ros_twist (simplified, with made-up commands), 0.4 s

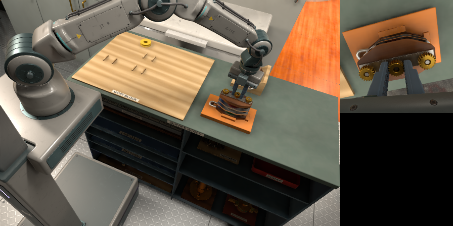R 428 -566 931, 0 0 -100, -19 -98 0, 22. Base. Camera -315 -535 1585, 62 20 -76, 38 -92 7

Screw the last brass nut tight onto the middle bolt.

twist: {linear: {x: 0.000, y: 0.002, z: 0.000}, angular: {x: 0.00, y: 0.00, z: -1.16}}
gripper: {position: 0.033}
cmd_vel: {linear: {x: 0.000, y: 0.000}, angular: {z: 0.000}}
